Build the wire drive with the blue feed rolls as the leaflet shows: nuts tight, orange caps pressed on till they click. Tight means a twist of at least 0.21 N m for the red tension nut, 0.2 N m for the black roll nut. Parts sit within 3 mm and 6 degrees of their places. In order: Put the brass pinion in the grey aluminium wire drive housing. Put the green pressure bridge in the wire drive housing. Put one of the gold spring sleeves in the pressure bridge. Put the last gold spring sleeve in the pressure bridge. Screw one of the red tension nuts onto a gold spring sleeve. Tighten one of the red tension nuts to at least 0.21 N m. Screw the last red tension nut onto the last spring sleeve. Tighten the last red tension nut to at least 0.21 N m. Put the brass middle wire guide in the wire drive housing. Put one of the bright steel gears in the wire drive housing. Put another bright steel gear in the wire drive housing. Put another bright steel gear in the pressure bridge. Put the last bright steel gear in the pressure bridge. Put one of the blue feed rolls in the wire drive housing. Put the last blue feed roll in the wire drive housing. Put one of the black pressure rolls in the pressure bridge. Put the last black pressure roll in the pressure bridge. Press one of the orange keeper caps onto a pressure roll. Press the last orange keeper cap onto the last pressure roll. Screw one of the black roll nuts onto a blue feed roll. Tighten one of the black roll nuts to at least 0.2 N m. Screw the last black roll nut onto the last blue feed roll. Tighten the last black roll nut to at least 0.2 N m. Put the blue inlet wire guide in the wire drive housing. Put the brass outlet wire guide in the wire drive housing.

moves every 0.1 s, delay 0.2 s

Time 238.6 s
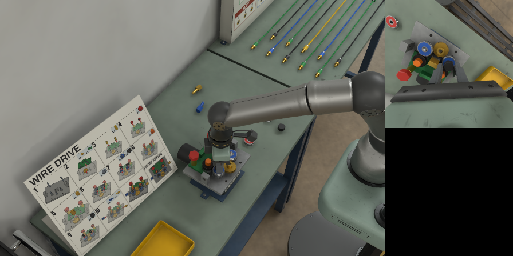C551 R516777433500600499503499400034e596679416

R500501500501491500500
R500501500501468500500
R500500500500449500500
R500499501499442500500
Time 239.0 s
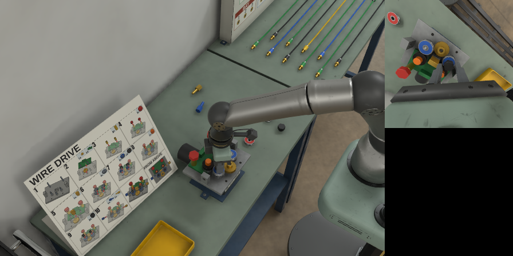C551 R516777433500600500516500401033e596679416

R500500500500441500500
R500500500500442500500
R500500500500442500500
R500500500500442500500
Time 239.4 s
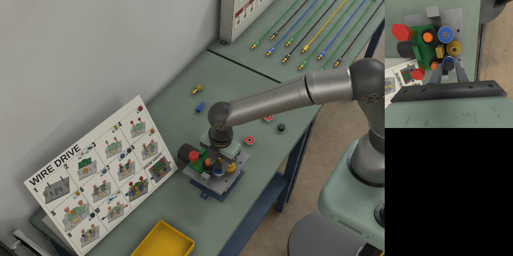C551 R516777433500600500586500450033e596676424

R500499500500442500500
R500500500500442500500e499499510
R500500500500442500500
R501500499500441499500
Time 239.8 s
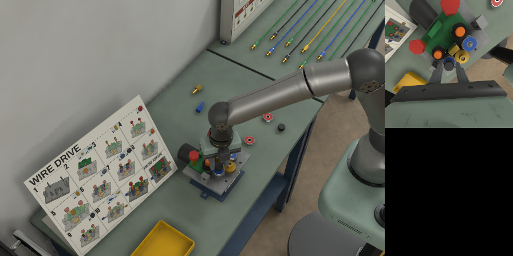C551 R516777433500600500593500536033e596675430

R500500501500442500500
R500500500500442500500
R500499500500442500500
R500500500500442500500
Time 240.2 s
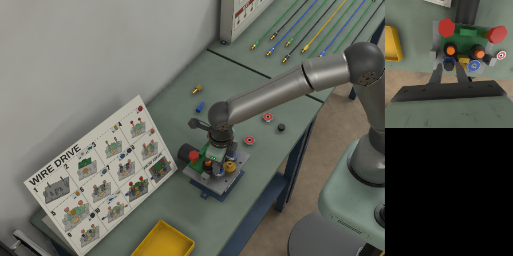C551 R516777433500600500530500595033e595674435

R500500500500442500500
R500500500500442500500
R500500500500442500500
R500500500500442500500e498500508
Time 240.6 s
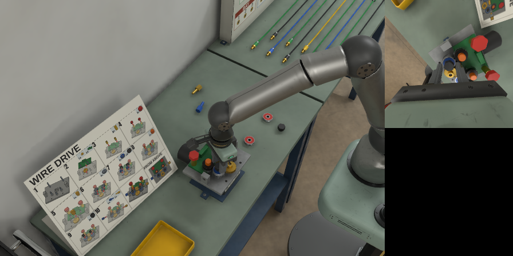C551 R516776433500600500444500583033e595674441

R500500500500441500500
R500500500500441500500
R500500501500442500500
R500500500500442500500
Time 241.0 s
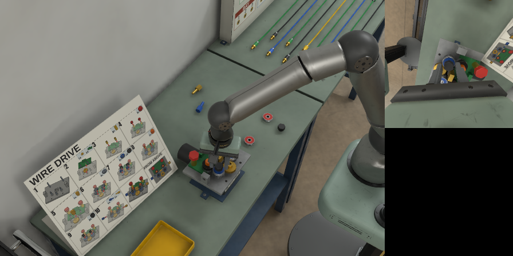C551 R516776433500600500400500508033e594674446

R500500500500442500500
R500500500500442500500
R500500500500442500500
R500500500500442500500e499502510
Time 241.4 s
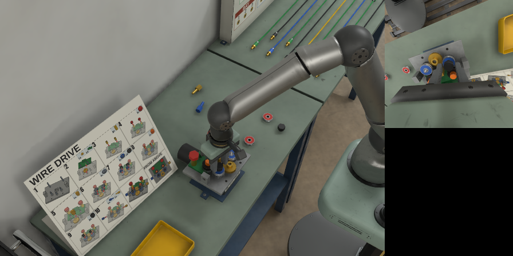C551 R516776433500600500432500427033e593675451

R500500500500451500467
R500500500500474500500
hold
hold
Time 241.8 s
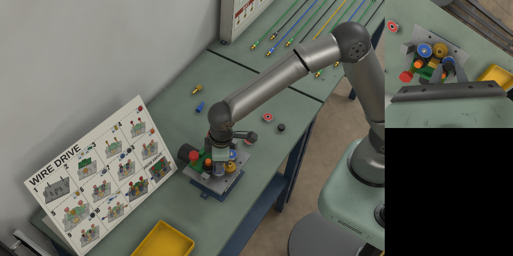C551 R516776433500600501502500400024e593676456

R500500500499510500500
R500500500499532500500
R500500500500551500500
R500500500500558500500
